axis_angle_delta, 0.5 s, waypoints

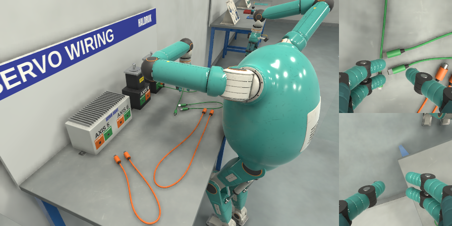R 267 -467 196, 1 1 -100, 0 100 1, 27, tips 0 -22 145, 12 21 147, -12 21 147. L 403 39 116, -1 0 -100, -84 -54 1, 26, tips 0 22 145, 12 -21 147, -12 -20 147. Base. Camera -261 903 699, 55 -61 -57, -75 -67 0

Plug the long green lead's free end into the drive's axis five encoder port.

right position: -0.1 0.0 0.0; gripper: 2.6; thumb: 0.0 0.0 0.0; index: 0.0 0.0 0.0; middle: 0.0 0.0 0.0
left position: -0.1 0.0 0.0; gripper: 2.6; thumb: 0.0 0.0 0.1; index: 0.0 0.0 0.0; middle: 0.0 -0.1 0.0
base: -0.9 6.2 0.1
